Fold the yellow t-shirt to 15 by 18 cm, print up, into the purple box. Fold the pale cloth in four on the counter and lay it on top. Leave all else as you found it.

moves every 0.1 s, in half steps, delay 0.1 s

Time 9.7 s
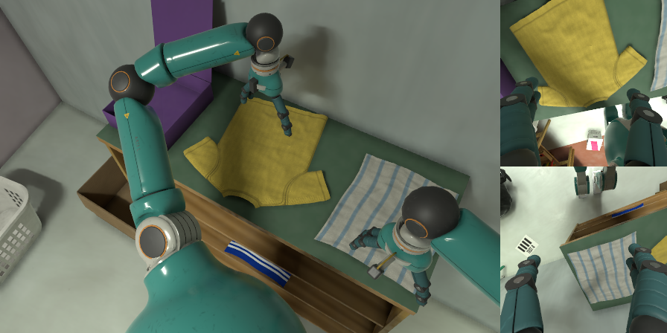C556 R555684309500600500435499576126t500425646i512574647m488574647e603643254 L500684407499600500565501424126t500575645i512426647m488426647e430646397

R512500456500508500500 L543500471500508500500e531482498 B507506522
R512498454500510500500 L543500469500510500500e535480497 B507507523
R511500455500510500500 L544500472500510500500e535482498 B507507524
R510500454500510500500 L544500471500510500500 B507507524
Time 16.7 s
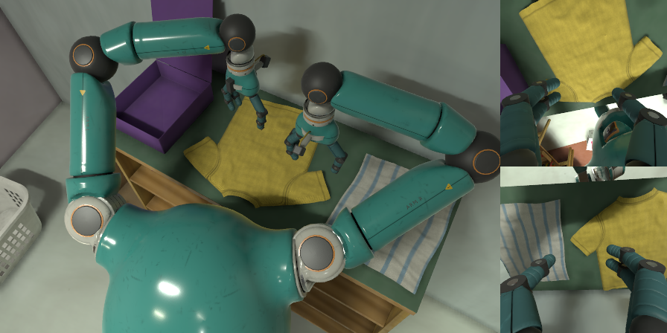C556 R524685377502600501414501552070t500451646i512538647m488538647e589648352 L486686409501600499567499426072t500549646i512461647m488461647e410636405

R465508578500494498500t500509500i500488500m500488500 L466510506498498500500t500491500i500512500m500512500e464520512
R465508576502494499500t500510500i500495500m500495500 L466510506500498498500t500491500i500506500m500506500
R463510575502496499500t500512500i500495500m500495500 L464512506500498498500t500489500i500506500m500506500
R463512575503496497500t500512500i500497500m500497500 L464514506499498498500t500488500i500504500m500504500
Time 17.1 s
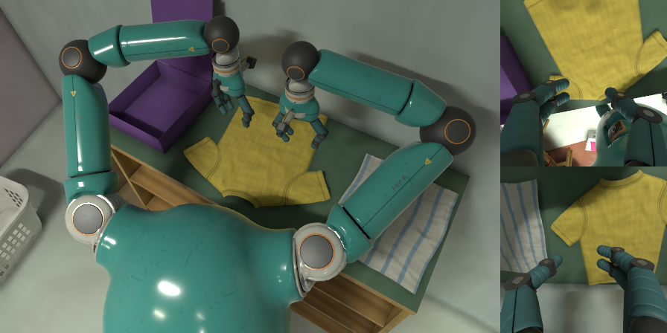C556 R518687392503600501413502549049t500461646i512527647m488527647e582648362 L479688410502600499568498427051t500540646i512472647m488472647e404638406

R465514576503494497500t500502500i500499500m500499500 L466514506499498498500i500501500m500501500
R465514576500494498500t500507498i500492498m500492498 L466516506t500492498i500508498m500508498
R464514572500494498500t500504500i500499500m500499500e450502544 L466518504498496500500t500496500i500501500m500501500
R465516570503494497500t500508498i500495499m500495499 L466518506t500492498i500506499m500506499
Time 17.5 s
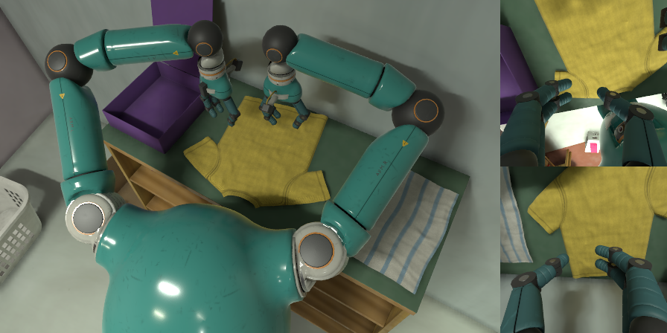C556 R509690410505600501411504545033t500471645i512522646m488522646e569650376 L471691412504600498569496428032t500527645i512477646m488477646e394642407

R463516567t500517495i500489497m500489497 L466518506500498498500t500499500i500498500m500498500
R466518566502496499500t500501501i500502501m500502501 L468520505500498498500i500498500m500498500
R467518562502494499500t500496502 L470520503499498498500
R467518558501494496500 L470520503498498500500
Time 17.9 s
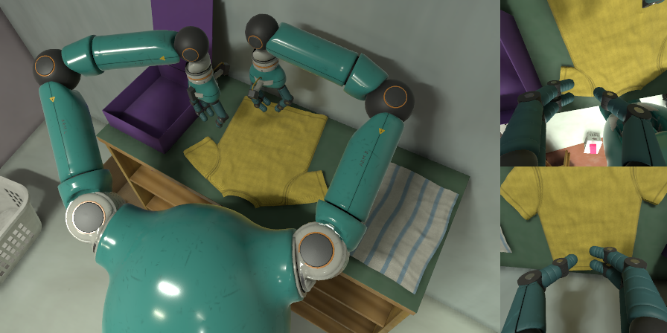C556 R502693424507600502409505542021t500481644i512518645m488518645e558652384 L464695413505600498571495429030t500524645i512477646m488477646e386645406

R466520556501494496500 L470520503498498500500
R467520552 L472520504500498498500
R468520548502496499500 L474522504500498498500
R471520544 L477522503
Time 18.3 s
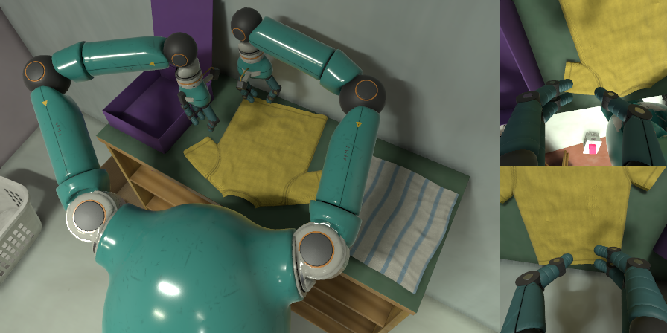C556 R495697435509600503408507539031t500475645i512523647m488523647e549654389 L458699413506600498571494430031t500525645i512476646m488476646e381647405

R473526543e457510514 L479524503e479506493
R474530539 L479528503
R475532535 L481530502
R477536534 L481532502
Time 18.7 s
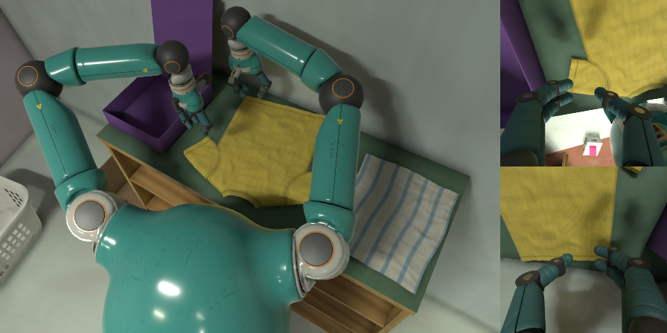C556 R489703445509600503408507538031t500475645i512523647m488523647e537658394 L453705414506600498572494431031t500525645i512476646m488476646e375650404

R480538530 L485532503
R481536526 L485532503
R484534523 L485530501
R485534521 L487528501
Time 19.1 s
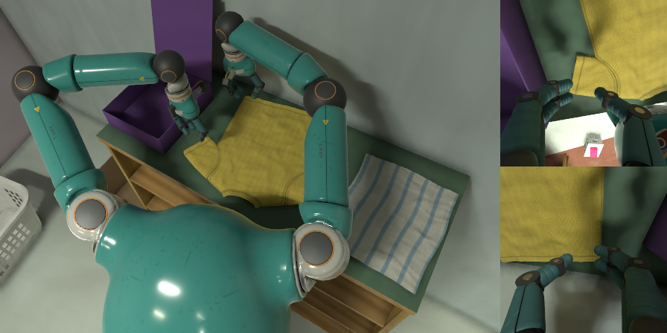C556 R484711451509600503408507538031t500475645i512523647m488523647e530663396 L449712414506600497572494431031t500525645i512476646m488476646e372653404

R487532520 L490526500
R488528516 L492524500
R489524512 L494520501
R491518510 L494516501
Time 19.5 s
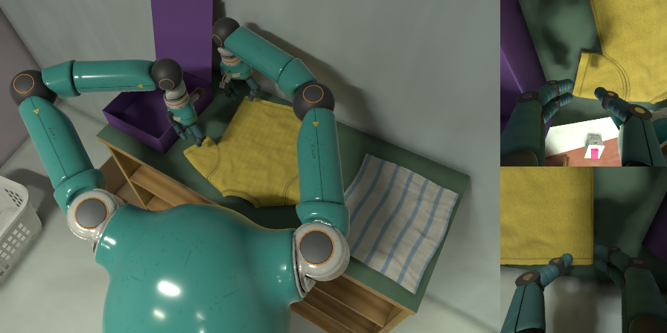C556 R482718455509600503408507538031t500475645i512523647m488523647e525667397 L447718414506600497572494431031t500525645i512476646m488476646e370656404

R496510507 L496510501
hold
hold
hold
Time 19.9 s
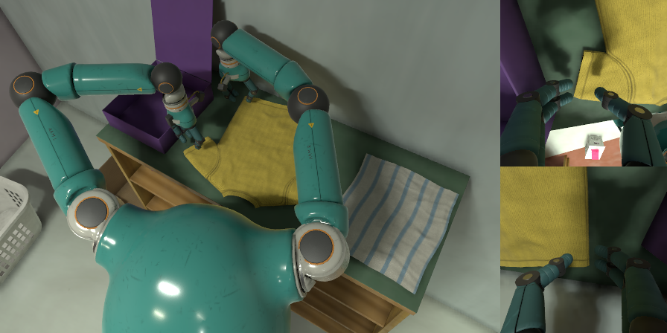C556 R481720456509600504408507538031t500475645i512523647m488523647e524668397 L447719414506600497572494431031t500525645i512476646m488476646e370656404

R500504500 L500504500
R500512500 L502512500
R502518500 L502518500
R502520500 L502520499
R502522500 L500518498
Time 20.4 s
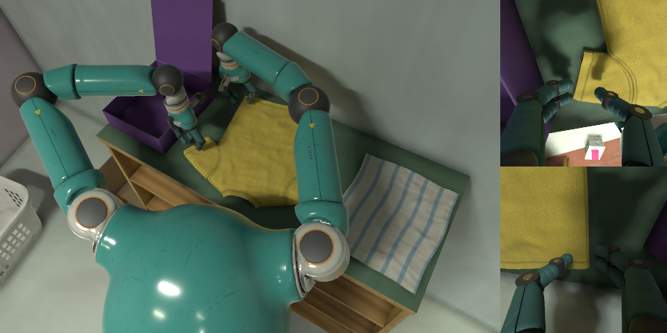C556 R481722456509600504408507538031t500475645i512523647m488523647e525670398 L447722414506600497572494431031t500525645i512476646m488476646e370658405

R502520500 L500518500
R502516500 L500516500
R502512500i500501500 L502512500
L502508500
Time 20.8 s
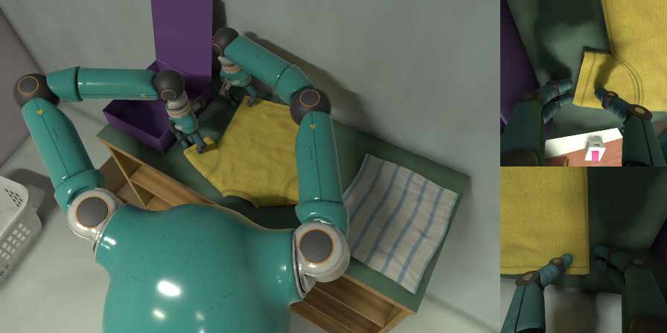C556 R481725456509600504408506538031t500475645i512522646m488523647e526671398 L447726414506600497572494431031t500525645i512476646m488476646e370659405

R502508499i500502501
R502506499 L500506500
Ri500503502
L502504500m500499501
hold
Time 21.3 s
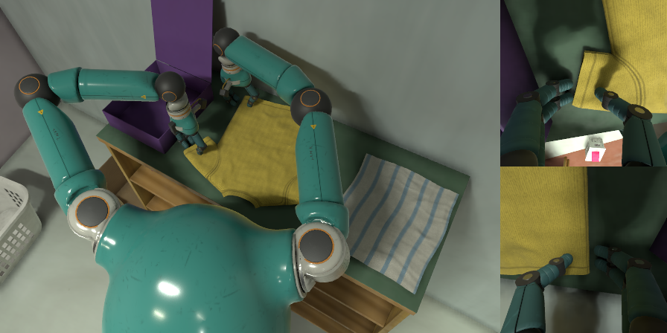C556 R481725456508600504408506538031t500475645i512523646m488524647e526671398 L447726414506600498572494431031t500525645i512476646m488477646e370659406

Lm500499502
Ri500503502
R500506500
L500504500
Lm500498501
Ri500504502
hold
hold
R502506500
Ri500505501
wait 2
R500506500500500500500 L500502500500498500500
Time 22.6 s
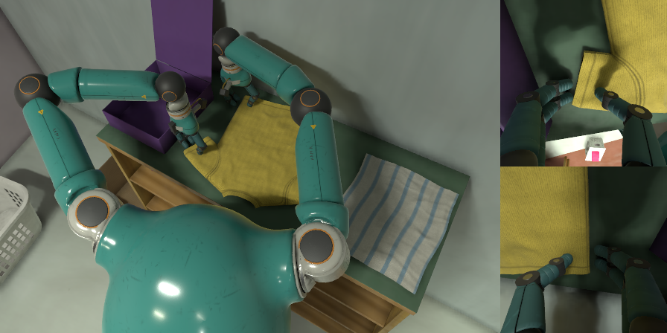C556 R481725456509600504408506538031t500475645i512523647m488524647e526671398 L447726414506600498572494430031t500525645i512476646m488476646e370659406

R500506500501498504500 L502504500503498503500
R500506500502498507500i500505502 L502504500505500505500m500498501
R500506500502500507500 L500502500505500505500
R500504500503500505500t500502499i500500501m500498499 L500502500505500503500t500497500i500502500m500503500
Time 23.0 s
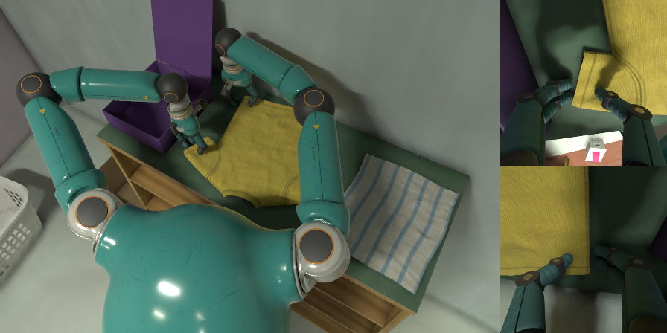C556 R481725456505600505407503537031t500475645i512523646m488524647e529671398 L447726414503600500572498431032t500525645i512476646m488476647e372658406

R502506499t500507498i500495499m500494498 L500504500t500488497i500509498m500510498
Rt500514496i500489497m500488497 L502504499t500478492i500517495m500518494
Rt500522491i500482493m500482494 L502504499t500473487i500522492m500522491
R504504499t500519492i500483494m500484495 L502504499t500479490i500518493m500518493
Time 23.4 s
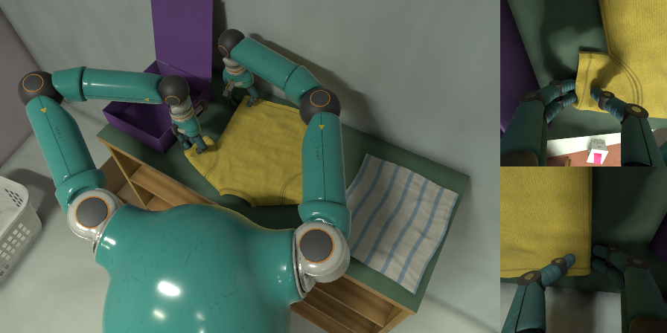C556 R481725456503600506407500537020t500482643i512520646m488518645e531672398 L447726414502600502572500431013t500514642i512484644m488485645e373658407

Rt500516493i500485495m500486495 L502504499t500492498i500509498m500509498
R502502500t500509497i500491498 L502504499t500496500i500505500m500506500
R502504500t500507499i500493499m500493499 L500506498t500498501i500504500m500504500
R504506499t500508498i500492498m500492498 L500506498t500497500i500505499m500505499
